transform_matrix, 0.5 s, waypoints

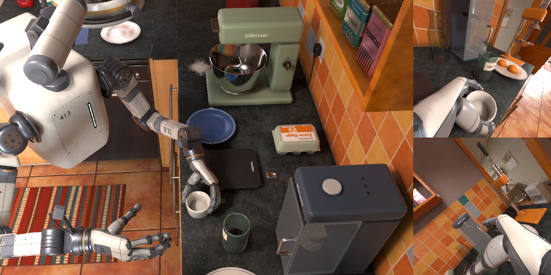R 512 -94 279, 15 98 -11, 98 -13 12, 96, tips 15 -12 123, 21 106 124, 4 106 125, -13 107 122, -28 104 102. L 455 127 38, 22 -74 -64, -96 -29 0, 72, tips 15 -4 124, 21 -92 125, 4 -91 125, -13 -89 121, -27 -84 109. Camera 921 -368 1112, -44 50 -75, 75 66 1
right matrix: -0.104 0.984 0.147 0.512 0.127 -0.133 0.983 -0.094 0.986 0.121 -0.111 0.279; gripper: 0.096; thumb: 0.015 -0.012 0.123; index: 0.021 0.106 0.124; middle: 0.004 0.106 0.125; ring: -0.013 0.107 0.122; little: -0.028 0.104 0.102
left matrix: 0.187 -0.957 0.220 0.455 -0.610 -0.289 -0.738 0.127 0.770 0.004 -0.638 0.038; gripper: 0.072; thumb: 0.015 -0.004 0.124; index: 0.021 -0.092 0.125; middle: 0.004 -0.091 0.125; ring: -0.013 -0.089 0.121; little: -0.027 -0.084 0.109

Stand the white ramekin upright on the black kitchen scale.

right matrix: -0.103 0.984 0.147 0.512 0.127 -0.133 0.983 -0.094 0.986 0.120 -0.111 0.279
left matrix: 0.188 -0.957 0.220 0.455 -0.609 -0.289 -0.738 0.127 0.770 0.005 -0.638 0.040; gripper: 0.053; thumb: 0.015 -0.025 0.123; index: 0.021 -0.079 0.125; middle: 0.004 -0.084 0.124; ring: -0.013 -0.087 0.121; little: -0.028 -0.085 0.109
